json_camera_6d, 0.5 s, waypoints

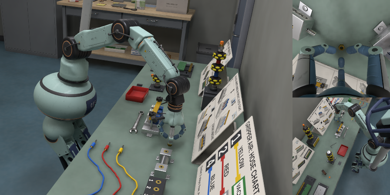R 104 182 1364, -8 90 42, 11 -41 90, 29, tips 0 -22 132, 19 11 132, -19 11 133. Base. Camera 755, 8 -91 -42
{"arm": {"position": [0.104, 0.182, 1.364], "rotation": [-0.990, -0.123, 0.067, 0.113, -0.413, 0.904], "gripper": 0.029, "thumb": [0.000, -0.022, 0.132], "index": [0.019, 0.011, 0.132], "middle": [-0.019, 0.011, 0.133]}, "base": [0.000, 0.000, 0.000]}

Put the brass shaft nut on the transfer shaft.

{"arm": {"position": [0.102, 0.209, 1.376], "rotation": [-0.968, -0.174, 0.179, 0.235, -0.395, 0.888], "gripper": 0.029, "thumb": [0.000, -0.023, 0.132], "index": [0.020, 0.012, 0.133], "middle": [-0.020, 0.012, 0.132]}, "base": [0.000, 0.000, 0.000]}
